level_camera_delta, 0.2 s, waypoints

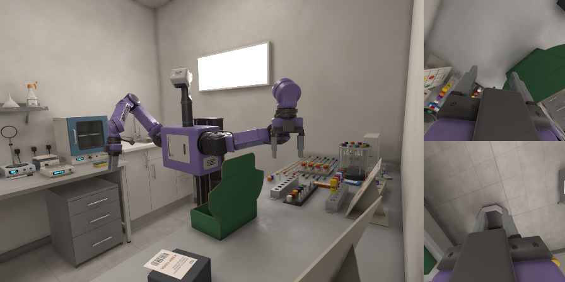R -508 278 1121, -12 99 -11, -67 0 74, 34. L 249 167 766, 0 100 -7, -99 1 15, 74. Base. Camera 1262, -1 14 99, 100 4 0

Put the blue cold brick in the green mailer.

R504497501500500501500 L505499504499500501500 B465498553
